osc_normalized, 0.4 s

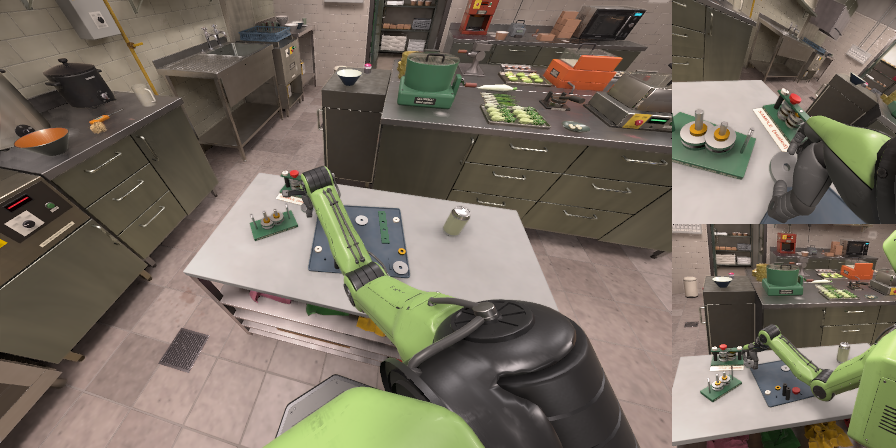R 659 -216 81, 3 8 -100, 95 -30 0, 25, tips 17 19 107, 16 75 107, 6 43 65, -10 41 57. Head -28 49. Camera 119 -38 633, 58 -31 -75, -48 -88 0

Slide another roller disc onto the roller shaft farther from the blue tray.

[0.224, 0.610, 0.179, -0.004, 0.003, 0.422, 0.79, 0.000, 0.000, 0.000, 0.000, 0.000, 0.000, 0.000, 0.011, -0.006, 0.000, 0.010, -0.009, 0.000, 0.000]
